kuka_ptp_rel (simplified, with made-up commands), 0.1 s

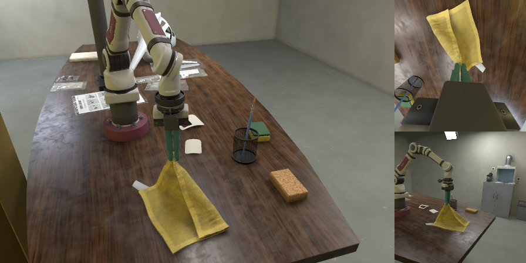R joints 77 34 88 -18 68 7, 103 -435 156, 1 0 -100, -98 21 -1, 4. Camera -9 -1053 603, 23 82 -52, 96 -27 0

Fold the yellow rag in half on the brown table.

PTP_REL {A1 0.66, A2 -0.24, A3 0.37, A4 0.06, A5 -0.15, A6 0.89}
GRIP(0.0)
